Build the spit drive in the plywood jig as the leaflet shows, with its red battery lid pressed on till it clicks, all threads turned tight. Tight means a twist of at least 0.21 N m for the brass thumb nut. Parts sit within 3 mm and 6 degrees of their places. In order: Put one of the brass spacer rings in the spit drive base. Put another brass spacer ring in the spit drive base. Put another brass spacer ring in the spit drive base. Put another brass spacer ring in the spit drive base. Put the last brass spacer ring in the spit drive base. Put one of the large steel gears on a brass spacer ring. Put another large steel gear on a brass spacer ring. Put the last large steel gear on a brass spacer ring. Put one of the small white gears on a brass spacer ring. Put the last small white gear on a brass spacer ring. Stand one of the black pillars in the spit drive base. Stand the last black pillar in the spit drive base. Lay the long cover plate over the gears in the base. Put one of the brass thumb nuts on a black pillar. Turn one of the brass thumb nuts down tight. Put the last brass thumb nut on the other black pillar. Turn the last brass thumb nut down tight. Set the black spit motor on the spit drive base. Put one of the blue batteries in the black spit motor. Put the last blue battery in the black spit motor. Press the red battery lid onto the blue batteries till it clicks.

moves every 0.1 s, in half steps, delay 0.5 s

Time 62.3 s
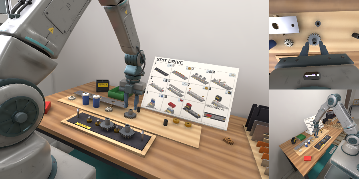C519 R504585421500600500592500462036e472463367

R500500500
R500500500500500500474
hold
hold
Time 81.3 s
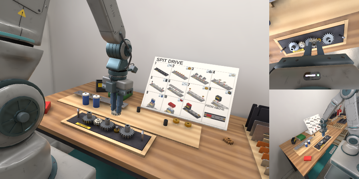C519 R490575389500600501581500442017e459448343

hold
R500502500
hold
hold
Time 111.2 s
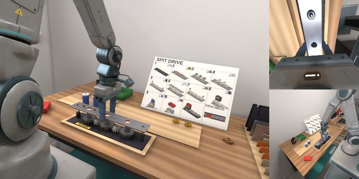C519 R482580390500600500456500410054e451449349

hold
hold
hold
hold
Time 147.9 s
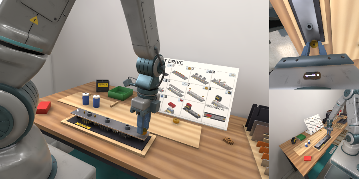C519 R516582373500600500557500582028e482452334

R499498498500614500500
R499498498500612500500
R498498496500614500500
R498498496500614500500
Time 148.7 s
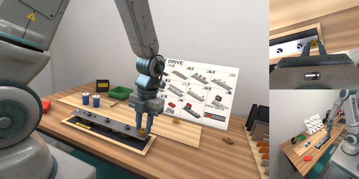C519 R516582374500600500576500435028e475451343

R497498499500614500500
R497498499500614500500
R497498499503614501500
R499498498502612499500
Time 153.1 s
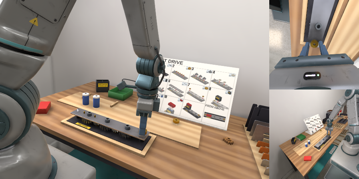C519 R516582373500600500514500599035e483452332

hold
hold
R500500500500538500500
R500500500500576500500
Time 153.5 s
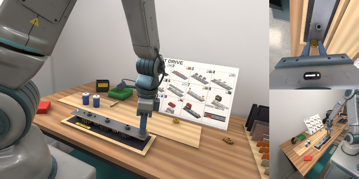C519 R515582373500600500513500599028e483452333

R500500500502598499500
R502500499502598499500
R501500497500598500500
R499498498500598500500
R499498498500598500500
R499498498500596500500
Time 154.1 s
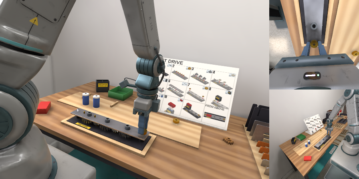C519 R516582373500600500544500590028e482452334

R499498498500596500500
R499498498500596500500
R499498498500584500500
R499498498500568500500
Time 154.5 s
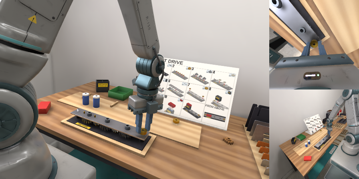C519 R516582373500600500591500542027e479451337

R499498498500558500500
R499498498500558500500
R499498498500558500500
R499498498500558500500
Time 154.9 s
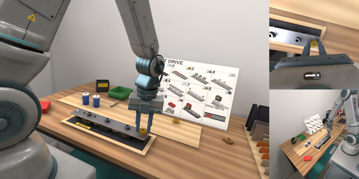C519 R516582373500600500599500485027e476451341

R499498498501556502500
R499498498501558502500
R499498498500558500500
R497498499500556500500
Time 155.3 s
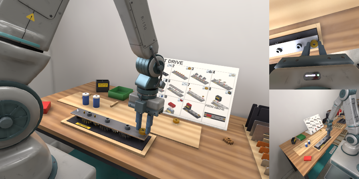C519 R516582373500600500579500439027e474451343

R497498499500542500500
R500500500500494500500
hold
hold
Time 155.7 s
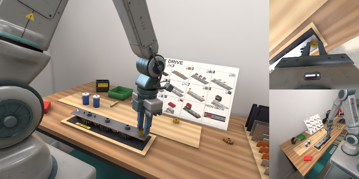C519 R516582373500600500550500413027e473452345

hold
hold
R500500500500508500500
R500500500500516500500
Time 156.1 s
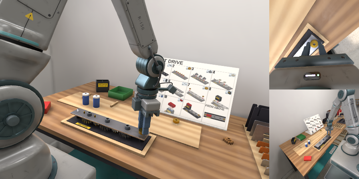C519 R516582373500600500537500407027e472452346

R500500500500516500500
hold
hold
R500500500500502500510
R500500500500502500508
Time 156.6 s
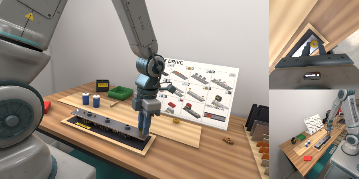C519 R516582373500600500536500407027e472452346

hold
hold
hold
hold
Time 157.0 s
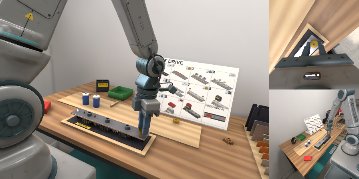C519 R516582373500600500532500405027e472452346

R500486500
R504472505500496500500
R524464522500486500500
R545470543500476500503
R560484560500468500500
R564494565500464500500
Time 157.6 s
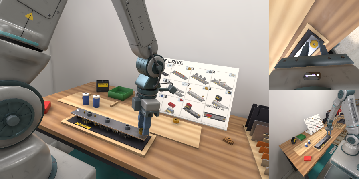C519 R516582373500600500531500405035e472452346

R564500565500462500500
R567500566500462500503
R567500566500462500500
R567500566500462500500
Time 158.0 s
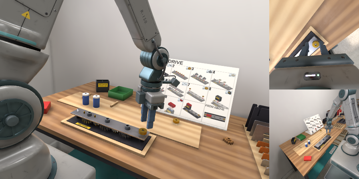C519 R520576377500600500539500408038e471451346

R565500567500462500500
R567502566499462498503
R565508567499462498500
R563518563500464500500
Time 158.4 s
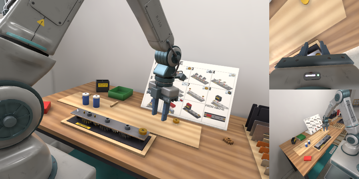C519 R533576390500600500561500421041e480457353

R547534548502474499500
R529546528502484499500
R510540513
R504528505
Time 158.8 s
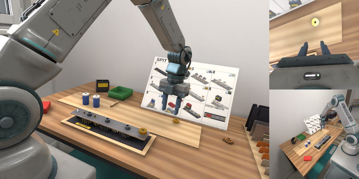C519 R546576404500600499580500440044e489466359

R500514500
R499508498
hold
hold
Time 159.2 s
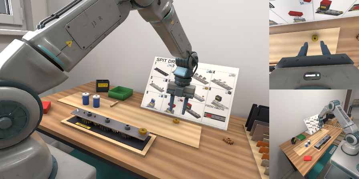C519 R555580413500600499589500455044e498476365

R499506498
R501514497
R500526496
R503532496
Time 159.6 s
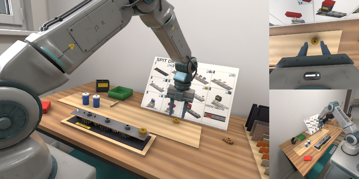C519 R556586414500600500590500457044e499479366

R501530497
R500522500
R500510500
hold
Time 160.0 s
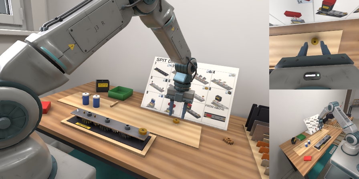C519 R556587414500600500590500457044e500479367

hold
R500500500500498500475
hold
R500500500500500500500
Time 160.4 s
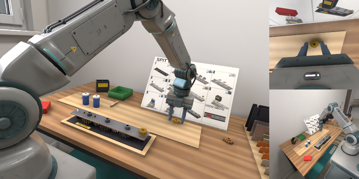C519 R556593413500600500590500457044e501482368

hold
hold
hold
R500484500
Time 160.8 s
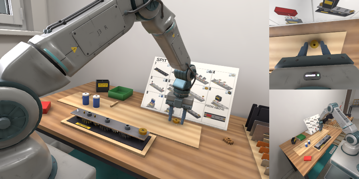C519 R556593413500600500590500457031e501482368

R497462499
R487430500
R470412497
R441414497
R414434492
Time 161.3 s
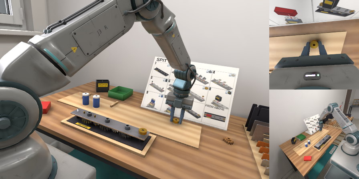C519 R556593413500600500590500457029e502482368

R394462491
R385482491
R380496491
R381500492
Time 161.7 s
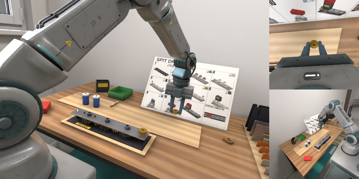C519 R553579413500600500590500457029e497475365

R380500491
R381500492
R380500491
R381500492
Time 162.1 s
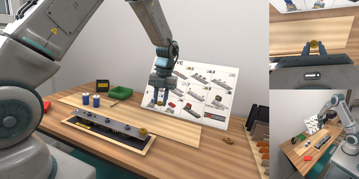C519 R532572411501600500590500457029e484463360

R380498491
R383498492
R382500490
R383500492501500502500
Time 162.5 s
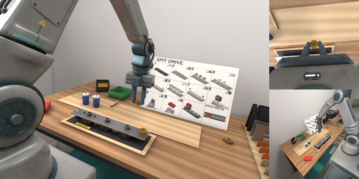C519 R508572410501600500590499457029e471456356

R381500492
R383500492
R386504493
R396510492
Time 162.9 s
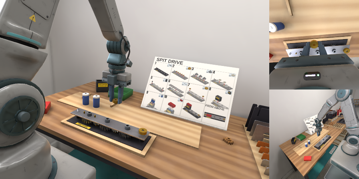C519 R484572408501600500590499457029e461451351

R427522495
R463532496
R488530499
R497518499
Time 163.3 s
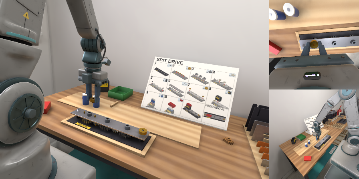C519 R461572406500600500590500457029e452448348

R500508500
R500504500
hold
R500500500
